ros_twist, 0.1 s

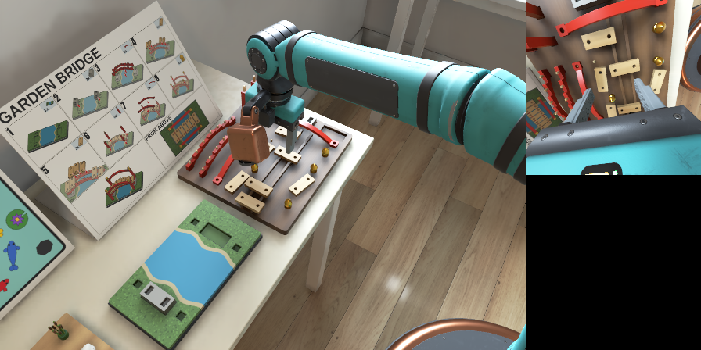R 643 -305 80, 1 2 -100, -98 20 0, 73. Camera 427 311 786, 22 -58 -79, -94 -35 -1

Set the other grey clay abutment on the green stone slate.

twist: {linear: {x: -0.044, y: -0.205, z: -0.009}, angular: {x: -0.01, y: 0.03, z: 0.04}}
gripper: {position: 0.073}
